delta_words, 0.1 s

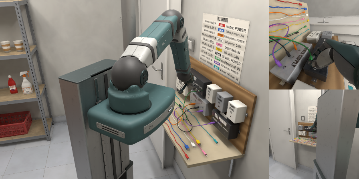R 358 578 1236, 70 70 14, -22 2 98, 4, tips 14 33 124, 16 58 125, 6 45 63. Base. Camera 1664, -1 41 91, 100 3 0

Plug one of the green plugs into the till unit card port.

R right 2 away 1 close 4t502522492i504479492m500500500 B500500500
